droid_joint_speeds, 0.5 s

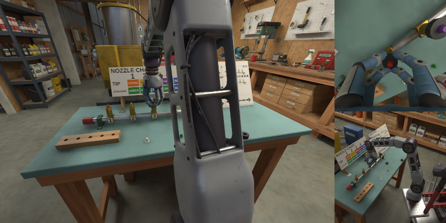R joints 31 18 92 1 71 131, 780 -271 95, 0 2 -100, -95 -30 0, 11, tips 20 -14 146, 18 13 146, -18 6 145, -18 -3 145. Torso joints 225. Base. Head -47 27. Camera 312 124 366, 61 -65 -46, -73 -68 0

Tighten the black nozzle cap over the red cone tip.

[0.00, 0.00, 0.00, 0.00, 0.00, 0.00, 0.87, 0.002, -0.034, 0.010, -0.002, 0.041, 0.014, -0.002, 0.033, 0.013, -0.002, -0.032, 0.014, 0.000, 0.000, 0.000, 0.000, 0.00, 0.00]
